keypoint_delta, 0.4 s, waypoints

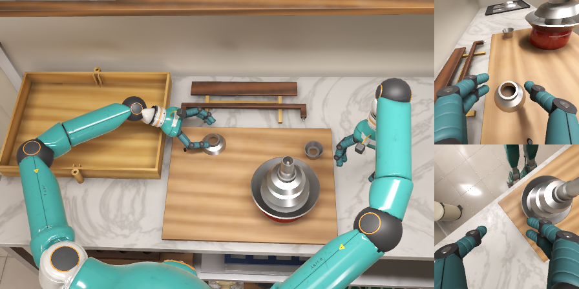R 272 1162 594, -21 94 -28, -79 0 61, 67, tips 0 -43 145, 12 42 146, -12 41 146. L -118 1335 820, 85 53 -5, -16 17 -97, 60, tips 0 39 146, 12 -38 146, -12 -38 147. Base. Camera 2282, -6 86 50, 100 7 0

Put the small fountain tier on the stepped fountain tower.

R500500500504500497497500503t500500500i500500500m500500500 L511531500504496522497504477t500489500i500510500m500510499 B500500500
